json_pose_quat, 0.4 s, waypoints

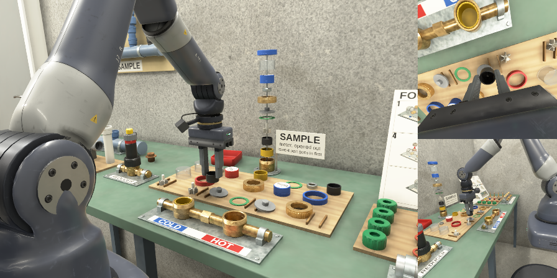R 519 65 75, 0 -1 -100, 1 100 -1, 34. Base. Camera -89 -372 340, 79 57 -23, 58 -81 -4
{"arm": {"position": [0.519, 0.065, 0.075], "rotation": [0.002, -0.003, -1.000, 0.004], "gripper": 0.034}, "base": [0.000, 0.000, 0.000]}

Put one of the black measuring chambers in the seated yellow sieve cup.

{"arm": {"position": [0.418, 0.064, 0.078], "rotation": [0.004, -0.004, -1.000, 0.003], "gripper": 0.025}}
